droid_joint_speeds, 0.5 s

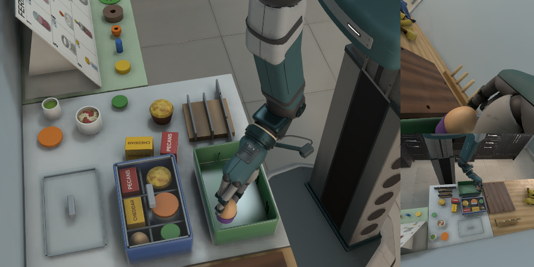R joints -27 72 127 -83 -2, 452 218 99, 41 19 -89, 78 43 46, 23, tips 15 20 124, 15 72 125, 6 45 63. Torso joints 889. Camera 725 746 1076, -24 -57 -78, -93 38 0

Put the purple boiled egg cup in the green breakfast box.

[0.00, 0.25, -0.21, -0.03, 0.00, 0.91, 0.000, 0.000, 0.000, 0.000, 0.000, 0.000, 0.000, 0.000, 0.000, 0.000]
